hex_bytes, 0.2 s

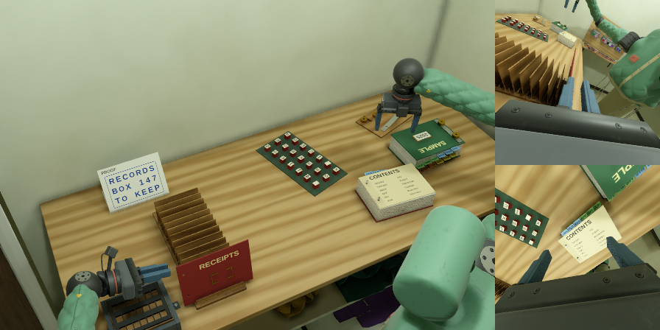R 468 1130 1330, 0 100 0, 100 0 -9, 102. L -226 1205 836, 91 17 38, 41 -25 -88, 15. Base. Camera 1388, 0 70 72, 100 1 0

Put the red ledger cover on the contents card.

80080080080080080011F5EF79B7C980980E828DE1800800800
